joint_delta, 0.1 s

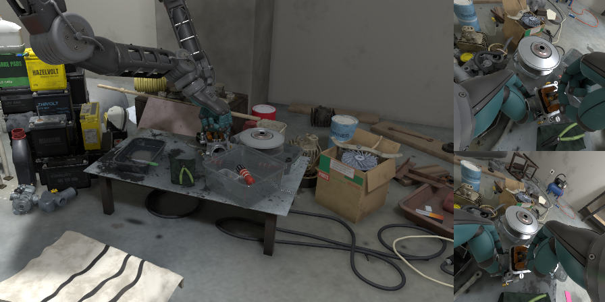R joints 19 -2 -56 61 -23 -64 83, 485 16 102, 1 0 -100, 95 -31 1, 0, tips 17 41 106, 19 53 108, 6 44 74, -10 40 66. L joints 57 16 -134 52 50 9 121, 477 67 59, -28 -69 -66, -89 -8 46, 18, tips 15 -24 124, 15 -68 125, 7 -45 63, -10 -42 56. Torso joints 10. Base. Camera 459 -1126 639, 4 89 -46, 100 -4 2

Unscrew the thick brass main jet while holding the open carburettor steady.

R500500500496499503502500t503513491i504486490m500500497r500500497 L500499501500500499500484t501491498i501508498m500500500r500500500
